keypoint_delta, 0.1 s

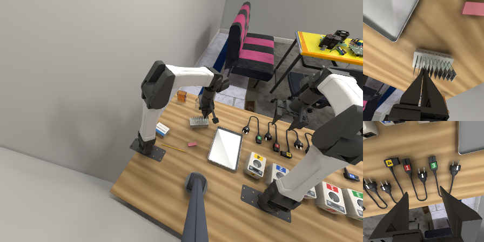R 496 507 321, -4 100 0, -91 -4 41, 75. L 133 555 414, 0 99 13, -100 1 -6, 4. Camera 634, 0 82 57, 100 0 0

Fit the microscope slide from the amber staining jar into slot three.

R500500500 L500498500487499498509500500
